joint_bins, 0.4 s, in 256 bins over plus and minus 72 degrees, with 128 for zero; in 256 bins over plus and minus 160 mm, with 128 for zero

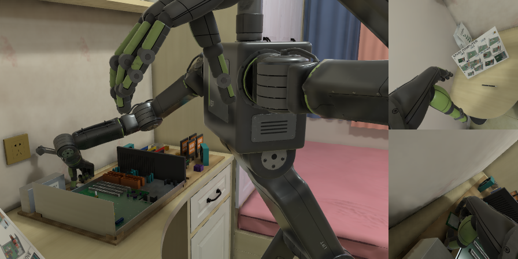R joints 44 37 -51 57 25 -97 123, 495 -462 7, 1 0 -100, -35 -94 0, 29, tips 16 16 107, 16 77 107, 6 44 74, -10 40 66, -22 39 60. L joints 89 104 -41 120 104 -96 21, 285 429 473, 0 -2 -100, -100 0 0, 96, tips 15 12 123, 21 -106 124, 4 -106 125, -13 -107 122, -28 -104 102. Torso joints 458. Base. Camera 356 795 531, -23 -94 -25, -97 24 -1

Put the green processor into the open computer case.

128 127 128 127 128 129 128 64 129 133 127 129 124 128 128 128 128 128 128 128 128 128 128 128 128 128 128 128 128 128 255 128 128 128 128 128 128 128 128 128 128 128 128 128 128 128 128 128 128 128
